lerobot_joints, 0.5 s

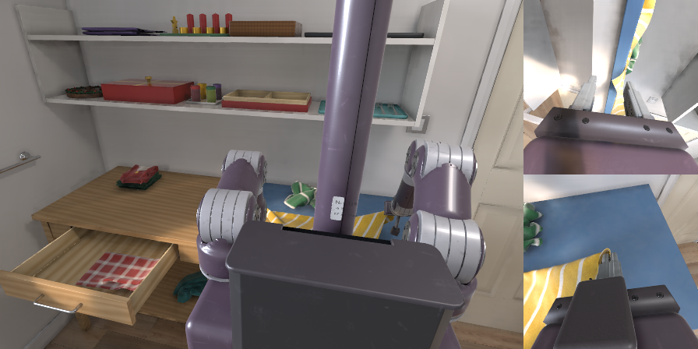R joints 9 55 36 59 -1 -23 -7, 684 -286 922, 79 -12 -61, -7 -99 11, 2. L joints 4 79 68 49 -14 -93 -93, 451 158 787, 96 -19 -20, 20 -2 98, 49. Torso joints 801. Base. Camera -391 26 1537, 89 19 -42, 22 -98 1
{"right_j1.pos": 9.0, "right_j2.pos": 55.2, "right_j3.pos": 35.8, "right_j4.pos": 59.4, "right_j5.pos": -1.0, "right_j6.pos": -23.1, "right_j7.pos": -7.0, "right_grip.pos": 2, "left_j1.pos": 3.6, "left_j2.pos": 78.7, "left_j3.pos": 68.0, "left_j4.pos": 48.7, "left_j5.pos": -14.5, "left_j6.pos": -93.2, "left_j7.pos": -93.0, "left_grip.pos": 53, "t1.pos": 800.9, "forward.pos": 0.0, "left.pos": 0.0, "turn_left.pos": 0.0}

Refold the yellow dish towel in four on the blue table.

{"right_j1.pos": 9.0, "right_j2.pos": 55.1, "right_j3.pos": 35.9, "right_j4.pos": 59.4, "right_j5.pos": -1.1, "right_j6.pos": -23.1, "right_j7.pos": -6.9, "right_grip.pos": 0, "left_j1.pos": -0.1, "left_j2.pos": 80.3, "left_j3.pos": 63.1, "left_j4.pos": 45.5, "left_j5.pos": -13.1, "left_j6.pos": -88.5, "left_j7.pos": -91.8, "left_grip.pos": 41, "t1.pos": 800.9, "forward.pos": 0.0, "left.pos": -0.1, "turn_left.pos": 0.0}
